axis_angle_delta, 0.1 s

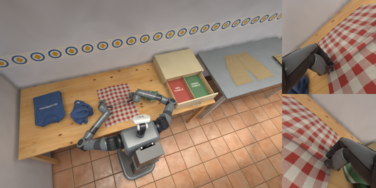R 533 -114 816, 2 1 -100, 100 -6 1, 0, tips 17 33 123, 23 47 123, 6 50 123, -13 47 121. L 546 191 818, 2 0 -100, -100 6 -2, 0, tips 16 -33 124, 24 -48 124, 6 -50 125, -13 -48 121. Base. Camera -219 205 2379, 43 -25 -87, -37 -92 8

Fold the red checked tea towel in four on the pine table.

right position: 0.1 -0.1 -0.5; rotation: -0.60 0.54 -0.59 0.3; thumb: 0.5 3.5 -1.6; index: -0.1 -1.8 -0.9; middle: 0.0 -1.0 -0.4; ring: 0.0 0.0 0.0
left position: -0.1 0.2 -0.6; rotation: 0.47 0.87 0.14 0.5; gripper: 0.1; thumb: 0.6 -3.8 -1.9; index: -0.2 2.1 -1.1; middle: 0.0 1.3 -0.7; ring: -0.1 -0.1 0.0
base: 0.0 0.0 0.0
